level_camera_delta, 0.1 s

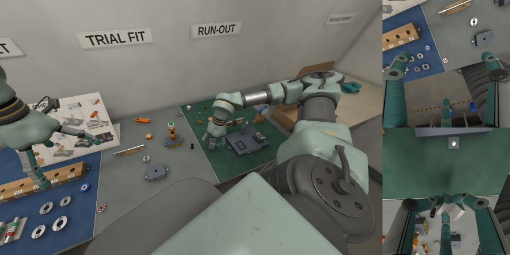R 109 532 391, -7 100 0, -21 -1 -98, 25, tips 0 -18 144, 19 10 145, -20 10 145. L -365 323 194, -1 100 0, 83 0 55, 142, tips 0 82 147, 71 -41 147, -71 -41 147. Base. Camera 615, 0 73 68, 100 0 0

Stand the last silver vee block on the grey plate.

R574493512502471503485t500525485i462482471m539482470 L500500500500500500500 B500500500
